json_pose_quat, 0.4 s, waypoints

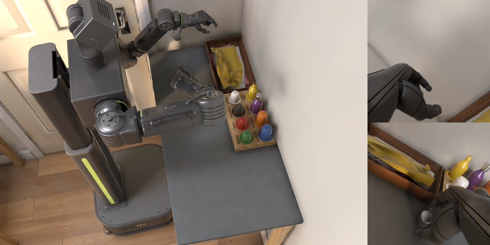R 435 69 15, 5 20 -98, 98 -18 1, 20, tips 12 16 104, 13 62 106, 6 37 62, -8 34 56, -18 33 50. L 507 268 196, 62 -2 -79, -79 3 -62, 17, tips 12 -19 105, 13 -61 106, 5 -36 62, -8 -34 55, -18 -33 50. Base. Camera 216 -834 1311, 6 52 -85, 97 -22 -6
{"right": {"position": [0.435, 0.069, 0.015], "rotation": [0.064, -0.764, -0.636, -0.085], "gripper": 0.020, "thumb": [0.012, 0.016, 0.104], "index": [0.013, 0.062, 0.106], "middle": [0.006, 0.037, 0.062], "ring": [-0.008, 0.034, 0.056], "little": [-0.018, 0.033, 0.050]}, "left": {"position": [0.507, 0.268, 0.196], "rotation": [0.226, -0.655, 0.681, -0.234], "gripper": 0.017, "thumb": [0.012, -0.019, 0.105], "index": [0.013, -0.061, 0.106], "middle": [0.005, -0.036, 0.062], "ring": [-0.008, -0.034, 0.055], "little": [-0.018, -0.033, 0.050]}, "base": [0.000, 0.000, 0.000]}

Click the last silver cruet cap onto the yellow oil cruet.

{"right": {"position": [0.435, 0.069, 0.014], "gripper": 0.014, "thumb": [0.012, 0.021, 0.104], "index": [0.013, 0.056, 0.106], "little": [-0.018, 0.033, 0.049]}, "left": {"index": [0.012, -0.062, 0.106], "little": [-0.018, -0.033, 0.049]}}
